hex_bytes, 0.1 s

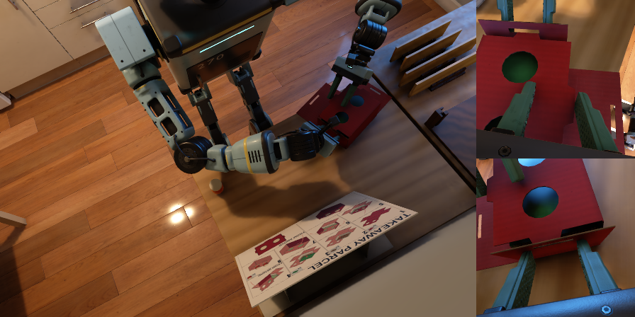R 176 965 481, 49 71 51, 71 1 -70, 47. L 214 950 598, -41 69 -59, -67 21 71, 44. Base. Camera 1038, -10 91 39, 99 11 0

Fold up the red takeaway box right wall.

81B80081D8008008009328008008008008008009A2800800800
